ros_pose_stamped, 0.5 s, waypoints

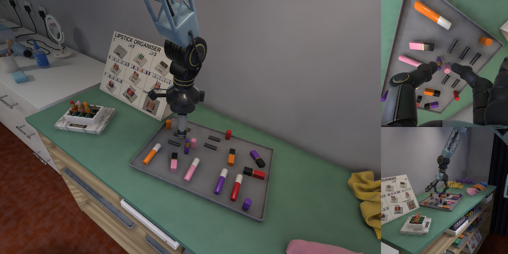R 700 -181 120, 5 3 -100, 86 50 6, 27, tips 0 -26 176, 30 122 160, 0 24 178, -30 125 156. Camera 224 -422 581, 70 30 -65, 45 -89 8
pose: {position: {x: 0.6999, y: -0.1811, z: 0.1195}, orientation: {x: 0.500, y: 0.866, z: 0.025, w: 0.015}}
gripper: {position: 0.0271}
thumb: {thumb_x: 0.0000, thumb_y: -0.0262, thumb_z: 0.1756}
index: {index_x: 0.0303, index_y: 0.1215, index_z: 0.1598}
middle: {middle_x: 0.0000, middle_y: 0.0242, middle_z: 0.1781}
ring: {ring_x: -0.0303, ring_y: 0.1251, ring_z: 0.1565}

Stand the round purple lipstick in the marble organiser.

pose: {position: {x: 0.7021, y: -0.2096, z: 0.1083}, orientation: {x: 0.494, y: 0.869, z: 0.024, w: 0.018}}
thumb: {thumb_x: 0.0000, thumb_y: -0.0260, thumb_z: 0.1756}
index: {index_x: 0.0303, index_y: 0.1257, index_z: 0.1557}
middle: {middle_x: 0.0000, middle_y: 0.0243, middle_z: 0.1780}
ring: {ring_x: -0.0303, ring_y: 0.1258, ring_z: 0.1565}
